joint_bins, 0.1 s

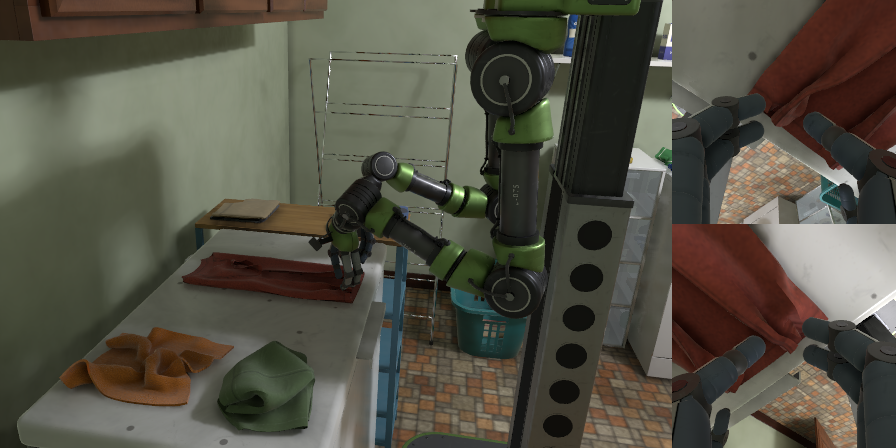R joints -19 -14 128 25 -75 154, 386 -54 907, 0 12 -99, -66 -74 -9, 28, tips 0 -23 145, 12 22 147, -12 22 147. L joints -16 -14 128 28 -78 150, 388 62 907, -1 -12 -99, 62 -78 9, 29, tips 0 24 145, 12 -22 146, -12 -22 146. Torso joints 649. Base. Camera 184 1230 1496, 18 -92 -36, -98 -19 2

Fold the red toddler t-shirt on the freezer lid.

128 127 125 128 131 126 56 128 128 128 128 128 128 128 128 128 128 127 126 129 132 126 59 128 128 128 128 128 128 128 128 128 128 128 128 128
